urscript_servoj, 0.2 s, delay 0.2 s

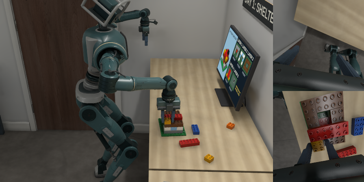R joints 60 99 -70 115 -90 79 -69, 314 -473 81, 0 0 -100, 100 -8 0, 39. L joints 100 89 -83 120 99 -104 33, 332 398 202, 1 0 -100, 0 -100 0, 110. Torso joints 351. Base. Camera 3 -1720 934, 11 87 -47, 99 -13 -1
servoj([1.0402, 1.7320, -1.2266, 2.0108, -1.5786, 1.3711, -1.1974]) # right
rq_move(166) # right
servoj([1.7420, 1.5485, -1.4506, 2.1016, 1.7192, -1.8150, 0.5710]) # left
rq_move(0) # left
set_torso([0.351])
set_base([0.000, 0.000, 0.0000])

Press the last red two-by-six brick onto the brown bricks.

servoj([1.1395, 1.7126, -1.1995, 1.9375, -1.5397, 1.4953, -1.2569]) # right
servoj([1.7421, 1.5455, -1.4506, 2.1003, 1.7194, -1.8160, 0.5727]) # left
set_base([0.000, 0.000, -0.0001])
